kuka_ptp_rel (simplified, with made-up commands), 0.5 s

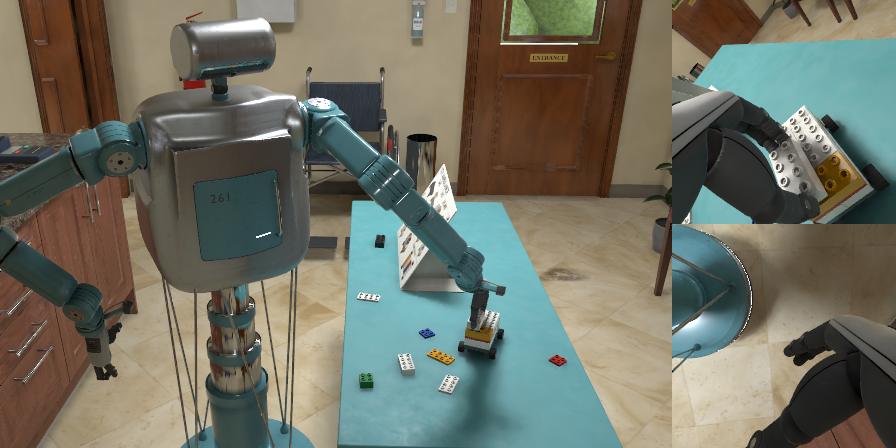R joints -14 74 -61 118 -138 46 -96, -3 -303 767, -73 41 -55, 45 -33 -83, 96, tips 15 -12 123, 21 106 124, 4 106 125. L joints 85 0 137 76 24 32 -76, 354 529 823, 0 2 -100, 63 -78 -1, 57, tips 16 -11 125, 21 -83 125, 4 -84 125. Torso joints 389. Base. Camera 1472 -440 1707, -82 42 -40, 46 89 0

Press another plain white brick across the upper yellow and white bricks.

L: PTP_REL {A1 0.71, A2 -0.40, A3 0.10, A4 1.20, A5 -0.14, A6 -0.69, A7 -0.52}
L: GRIP(42.6)
